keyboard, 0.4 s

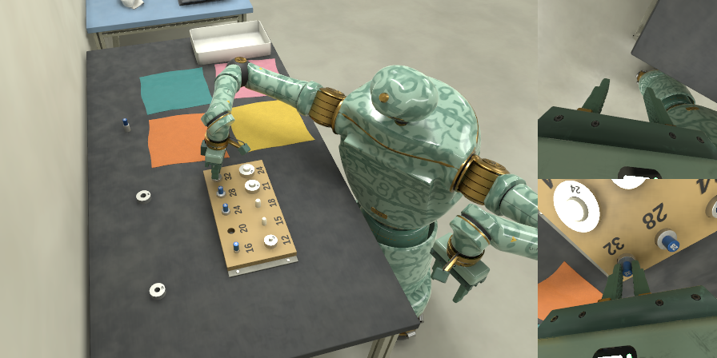R -158 1027 1016, -10 99 1, -12 0 -99, 17. L 398 925 563, 1 100 0, -50 1 86, 57. Base. Camera 1078, 0 72 69, 100 0 0

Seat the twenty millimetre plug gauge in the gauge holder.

R> r3 z25
